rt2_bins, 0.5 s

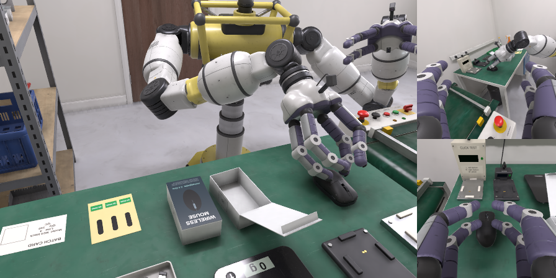R 1020 76 880, 81 27 -53, 32 -95 0, 28, tips 29 -28 233, 29 26 232, -29 26 232, -29 -26 232. L 617 381 1045, 81 -58 -7, -58 -78 -24, 202, tips 29 117 235, 29 -117 234, -29 -117 234, -29 117 234. Camera 1550 -309 1306, -84 9 -54, 9 100 3

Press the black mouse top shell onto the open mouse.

0 128 128 124 128 128 128 216 128 119 132 128 142 135 128 142 135 128 114 135 128 128 128 128 128 128 0 128 128 128 128 128 128 128 128 128 128 128 128
